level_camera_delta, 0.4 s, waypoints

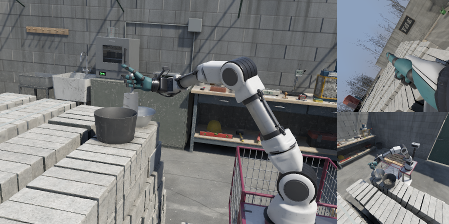R -181 174 1144, -58 -10 -81, -81 1 58, 0, tips 70 93 80, 22 41 62, 6 39 53, -12 41 47. Camera 1481, 2 26 97, 100 -7 0

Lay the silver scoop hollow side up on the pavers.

R496502519492500493500t494503500i500502497m500503501r500502500
